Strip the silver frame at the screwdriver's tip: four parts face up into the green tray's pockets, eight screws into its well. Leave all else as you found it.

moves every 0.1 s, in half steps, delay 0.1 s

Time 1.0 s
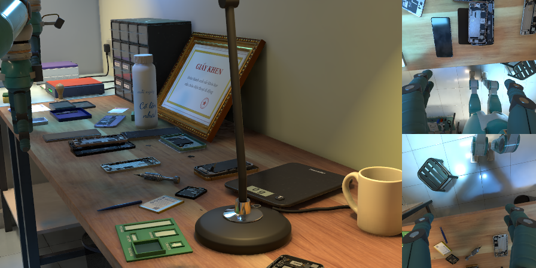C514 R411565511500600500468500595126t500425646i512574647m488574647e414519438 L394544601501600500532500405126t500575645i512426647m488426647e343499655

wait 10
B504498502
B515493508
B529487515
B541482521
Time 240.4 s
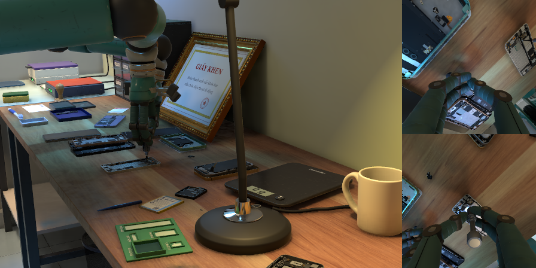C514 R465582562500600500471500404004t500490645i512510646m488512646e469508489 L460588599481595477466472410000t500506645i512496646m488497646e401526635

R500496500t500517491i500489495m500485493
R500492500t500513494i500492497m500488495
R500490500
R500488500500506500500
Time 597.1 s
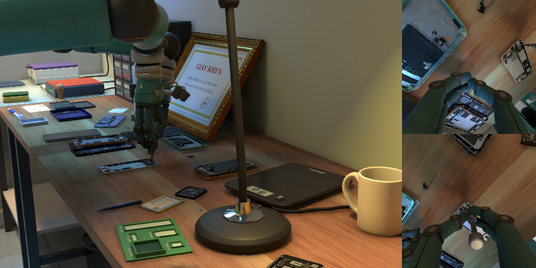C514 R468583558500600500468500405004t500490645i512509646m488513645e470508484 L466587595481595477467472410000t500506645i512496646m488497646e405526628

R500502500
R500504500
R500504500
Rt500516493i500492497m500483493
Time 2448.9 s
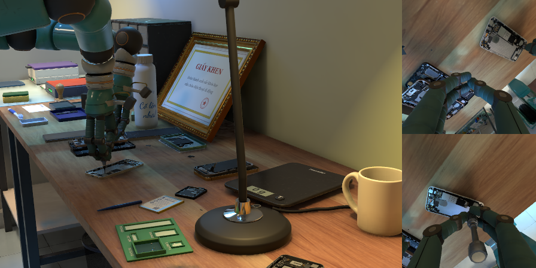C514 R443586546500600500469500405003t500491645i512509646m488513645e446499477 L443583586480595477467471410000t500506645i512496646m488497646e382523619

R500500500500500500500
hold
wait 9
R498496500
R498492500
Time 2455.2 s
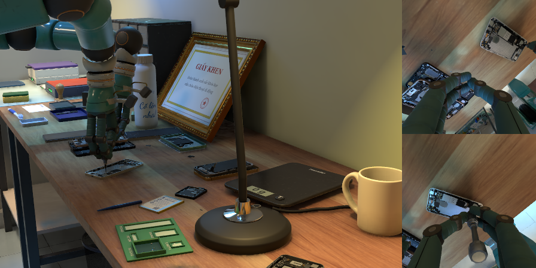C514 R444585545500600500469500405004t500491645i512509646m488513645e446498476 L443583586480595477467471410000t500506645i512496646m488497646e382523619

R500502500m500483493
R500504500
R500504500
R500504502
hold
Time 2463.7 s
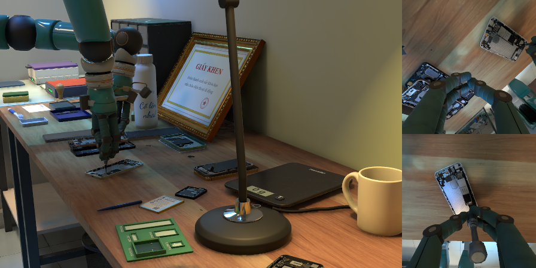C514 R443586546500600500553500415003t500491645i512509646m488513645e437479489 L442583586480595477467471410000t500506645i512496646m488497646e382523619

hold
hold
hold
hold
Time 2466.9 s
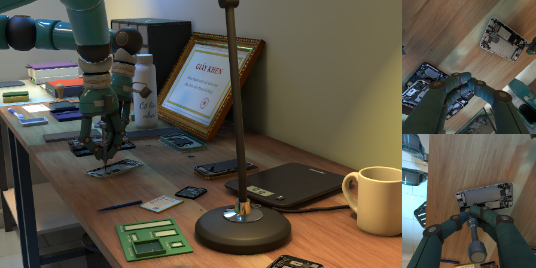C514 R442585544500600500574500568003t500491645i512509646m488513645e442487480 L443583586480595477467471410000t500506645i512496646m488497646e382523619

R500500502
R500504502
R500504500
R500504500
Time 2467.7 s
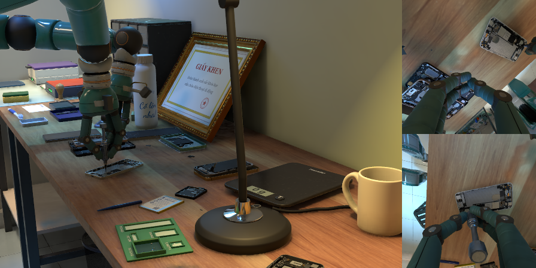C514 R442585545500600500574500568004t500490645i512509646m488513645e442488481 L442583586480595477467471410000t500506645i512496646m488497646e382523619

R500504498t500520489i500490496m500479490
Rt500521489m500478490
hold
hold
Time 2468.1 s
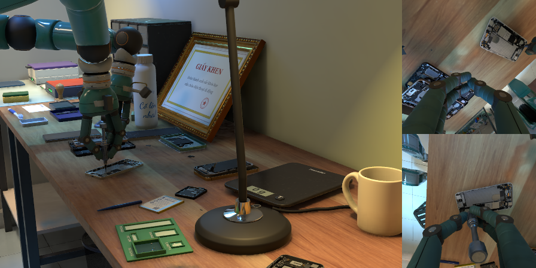C514 R441585545500600500574500568003t500491645i512509646m488513645e442488481 L442583586480595477467471410000t500506645i512496646m488497646e382523619

hold
hold
hold
hold
hold
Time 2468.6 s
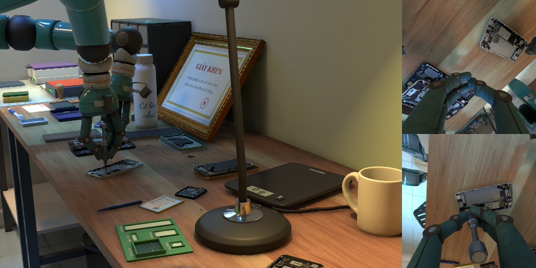C514 R441585545500600500574500568003t500491645i512509646m488513645e442488481 L442583586480595477467471410000t500506645i512496646m488497646e382523619

hold
hold
hold
R500500500
R500496500
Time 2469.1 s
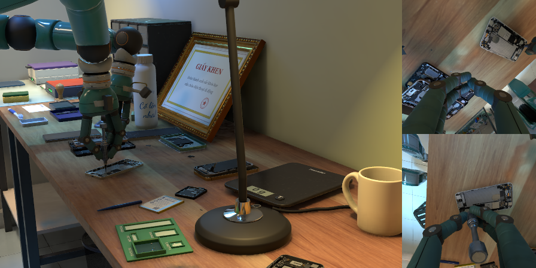C514 R441585545500600500574500568003t500491645i512509646m488513645e442488481 L442583586480595477467471410000t500506645i512496646m488497646e382523619

R500494500
R500496500t500515493i500494498m500482492
R500500500t500514493i500495498
R500504500
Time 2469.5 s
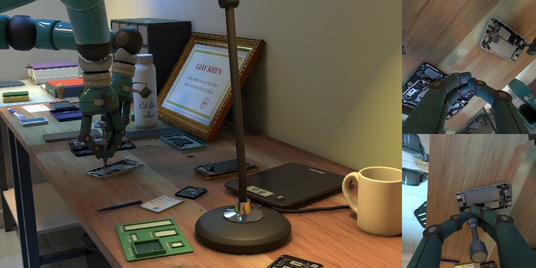C514 R441585545500600500574500568004t500491645i512509646m488513646e442487481 L443583586480595477467471410000t500506645i512496646m488497646e382523619

R500504500
R500504500
R500504500
hold
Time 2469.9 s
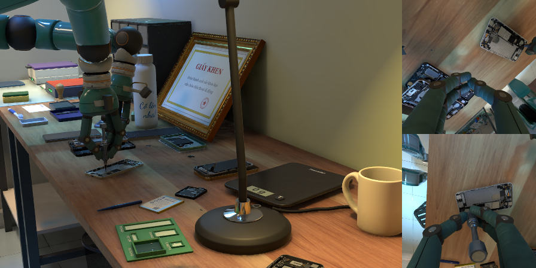C514 R442585545500600500574500568004t500490645i512509646m488513645e442488481 L443583586480595477467471410000t500506645i512496646m488497646e382523619

R500504498t500515492i500494497
Rt500518491i500492497m500480491
Rt500520490i500490496m500478490
Rt500521489m500478489
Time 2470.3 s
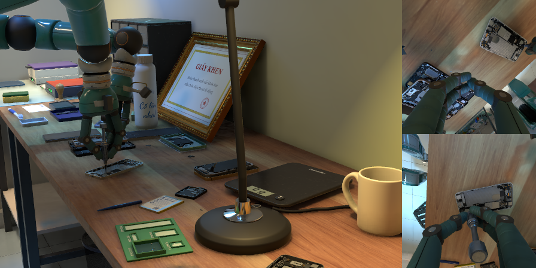C514 R442585545500600500574500568003t500491645i512509646m488513645e442488481 L442583586480595477467471410000t500506645i512496646m488497646e382523619

hold
Rt500520489
R500504500
hold
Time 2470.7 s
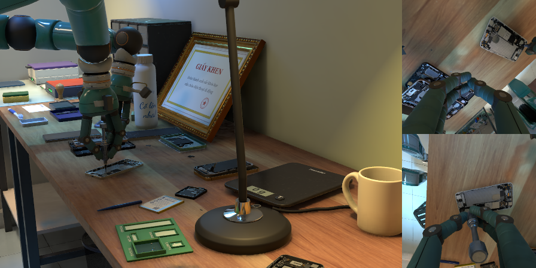C514 R441585545500600500574500568003t500491645i512509646m488513645e442488481 L442583586480595477467471410000t500506645i512496646m488497646e382523619

hold
hold
hold
hold
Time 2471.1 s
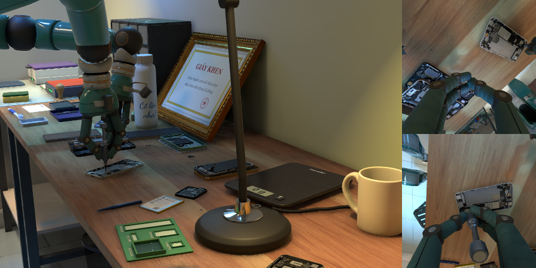C514 R442585545500600500574500568003t500491645i512509646m488513645e442488481 L442583586480595477467471410000t500506645i512496646m488497646e382523619

hold
R500504498498494500500e497494507
R500504498498470500500
R500504498500442500500
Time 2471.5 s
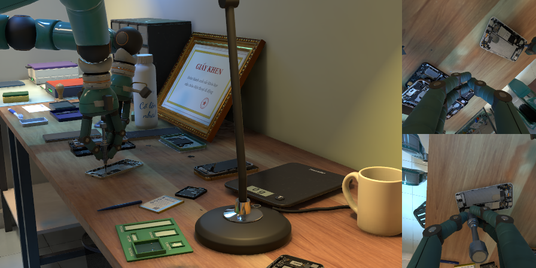C514 R441585545500600500573500569003t500491645i512509646m488513645e442487481 L442583586480595477467471410000t500506645i512496646m488497646e382523619

R501504496500416500500
R501504496498400500500e505512493
R503504495498396500500
R504504497500394500500
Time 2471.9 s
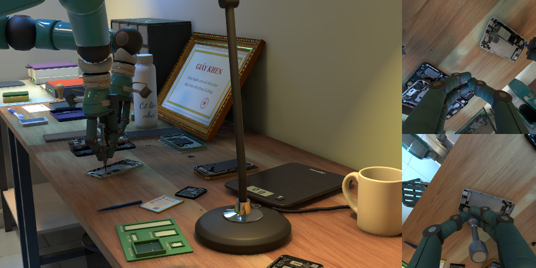C514 R442585544500600500516500599003t500491645i512509646m488513645e443490479 L443583586480595477467471410000t500506645i512496646m488497646e382523619

R504504497500394500500e505512491
R504504497498394500500
R504504499498394498500
R504504499500400500500e503512495
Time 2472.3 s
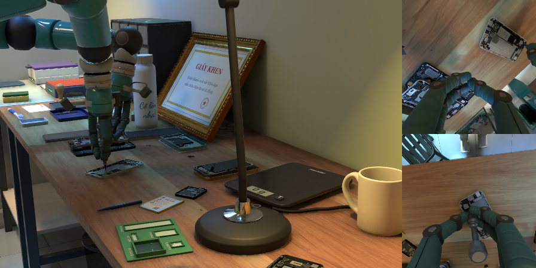C514 R442585544500600500451500587003t500491645i512509646m488513645e444492478 L443583586480595477467471410000t500506645i512496646m488497646e382522619

R502504500500436500500
hold
hold
hold
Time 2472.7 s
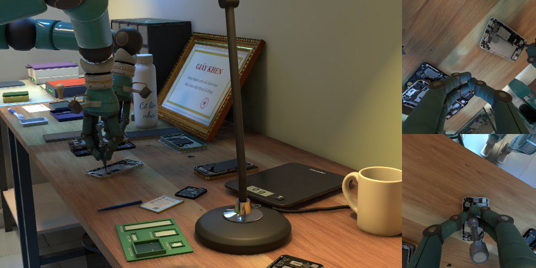C514 R443585544500600500416500555003t500491645i512509646m488513645e444493477 L442583586480595477467471410000t500506645i512496646m488497646e382523619

hold
hold
hold
hold
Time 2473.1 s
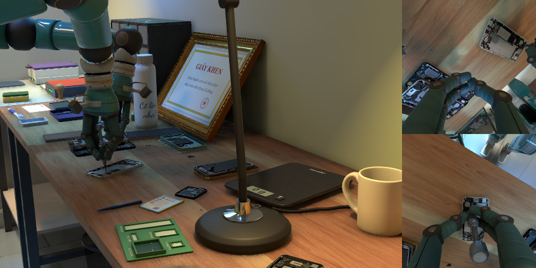C514 R443585544500600500416500555003t500491645i512509646m488513645e444493477 L442583586480595477467471410000t500506645i512496646m488497646e382523619

hold
hold
hold
hold
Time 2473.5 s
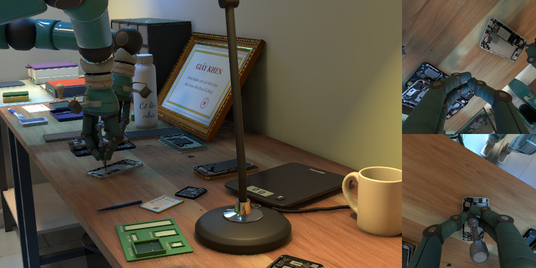C514 R443585544500600500416500555003t500491645i512509646m488513645e444493477 L442583586480595477467471410000t500506645i512496646m488497646e382523619

hold
R500504500500494500500
R502504500500470500500
R502504500498442500500
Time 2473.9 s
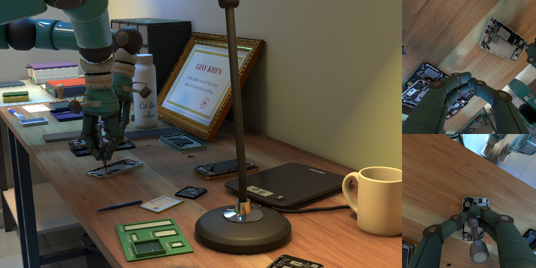C514 R443585544500600500414500551003t500491645i512509646m488513645e445494477 L442583586480595477467471410000t500506645i512496646m488497646e382523619

R502504502498416500500e502510502
R502504502500402500500
R502504502500394500500
R502504502498394500500e502510502
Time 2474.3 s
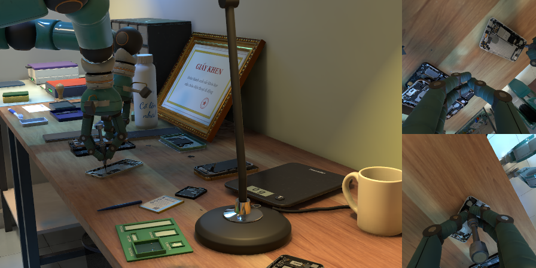C514 R443585544500600500400500501003t500491645i512509646m488513645e445495477 L442583586480595477467471410000t500506645i512496646m488497646e382523619

R501504504498394500500
R499504504500394500500
R498506502500394500500e502508500
R500504502500400500500
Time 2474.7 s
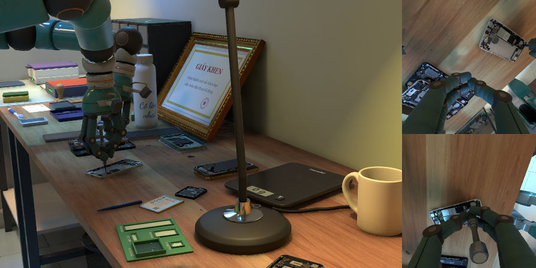C514 R443585545500600500435500424003t500491645i512509646m488513645e446498476 L442583586480595477467471410000t500506645i512496646m488497646e382523619

R500504502498436500500
hold
hold
hold
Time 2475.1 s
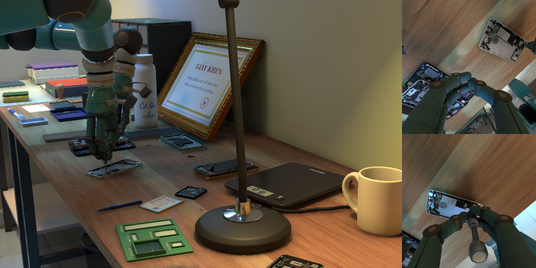C514 R444585546500600500468500405003t500491645i512509646m488513645e446499477 L442583586480595477467471410000t500506645i512496646m488497646e382523619

hold
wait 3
Ri500489495
hold
hold
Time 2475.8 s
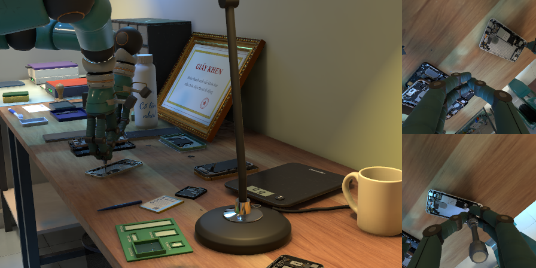C514 R443585546500600500468500405003t500491645i512509646m488513645e446499477 L442583586480595477467471410000t500506645i512496646m488497646e382523619

hold
hold
R500500498
R498496498
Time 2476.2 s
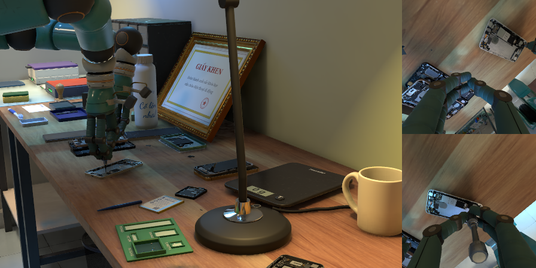C514 R443585546500600500468500405003t500491645i512509646m488513645e446499477 L442583586480595477467471410000t500506645i512496646m488497646e382523619

R498496500t500518491i500491497m500480491
R500496502t500514494i500495498m500483493
R500500502
R500502502
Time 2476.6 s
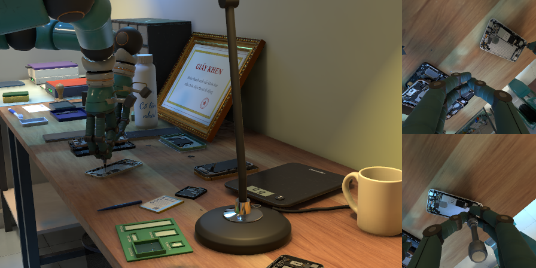C514 R443585546500600499468499405004t500490645i512509646m488513646e446498477 L443583586480595477467471410000t500506645i512496646m488497646e382523619

R500504500
R500504500
R500506500
hold
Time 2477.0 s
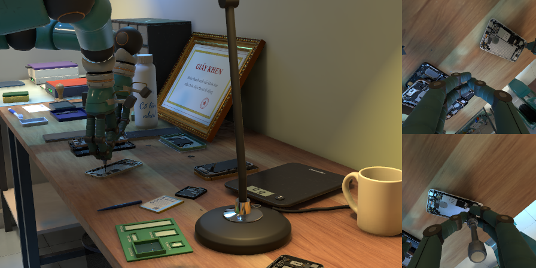C514 R443585546500600500468500405004t500490645i512509646m488513646e446499477 L442583586480595477467471410000t500506645i512496646m488497646e382523619

Rt500516492i500493497m500481492
Rt500519490i500491496m500479490
Rt500521488i500489495m500478489
Rt500521489
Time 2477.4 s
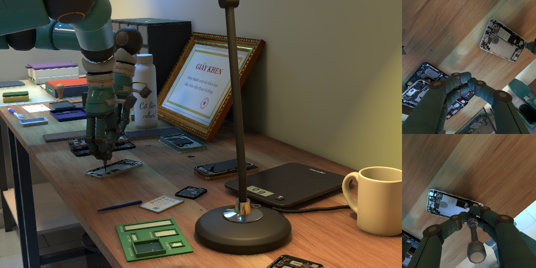C514 R443585546500600500468500405003t500491645i512509646m488513645e446499477 L442583586480595477467471410000t500506645i512496646m488497646e382523619

Rt500520489
hold
hold
hold
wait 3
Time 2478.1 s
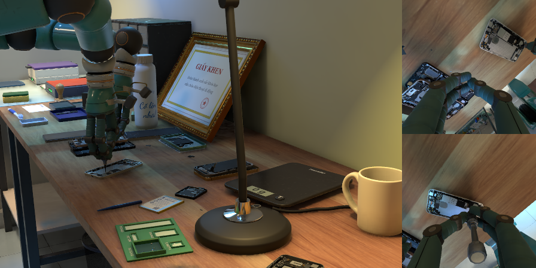C514 R443585546500600500468500405003t500491645i512509646m488513645e446499477 L442583586480595477467471410000t500506645i512496646m488497646e382523619

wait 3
R500500498
R500496498
hold
Rt500515493i500494498m500482492
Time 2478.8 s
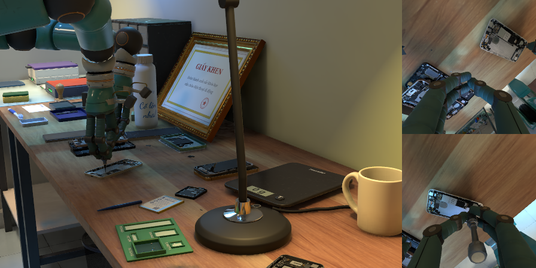C514 R443585546500600499468499405003t500491645i512509646m488513645e446499477 L443583586480595477467471410000t500506645i512496646m488497646e382523619

Rt500514493i500495498
R500502500
R500504500m500483493
R500504500
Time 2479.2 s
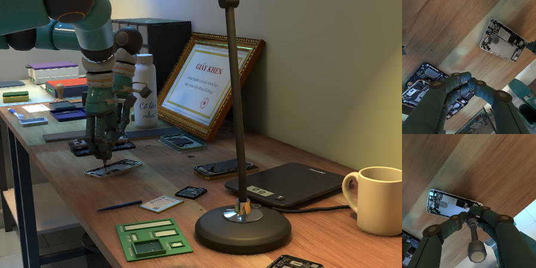C514 R443585546500600499468499405004t500490645i512509646m488513645e446499477 L443583586480595477467471410000t500506645i512496646m488497646e382523619

R500504500
R500506500
Rt500515493i500494498m500482492
Rt500518491i500492497m500480491
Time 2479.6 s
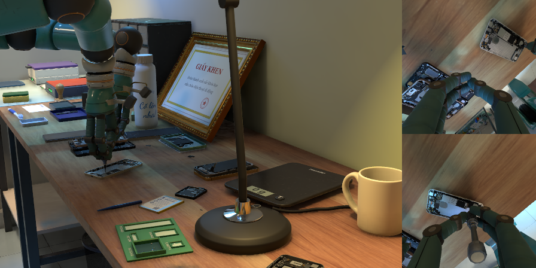C514 R443585546500600500468500405004t500490645i512509646m488513645e446499477 L442583586480595477467471410000t500506645i512496646m488497646e382523619

Rt500520490i500490496m500479490
Rt500521489i500489495m500478489
hold
hold
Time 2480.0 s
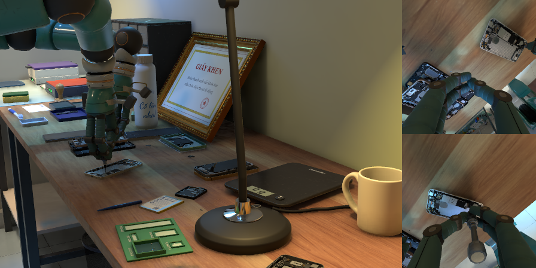C514 R443585546500600500468500405003t500491645i512509646m488513645e446499477 L442583586480595477467471410000t500506645i512496646m488497646e382523619

hold
hold
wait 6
R500498500
R500494498
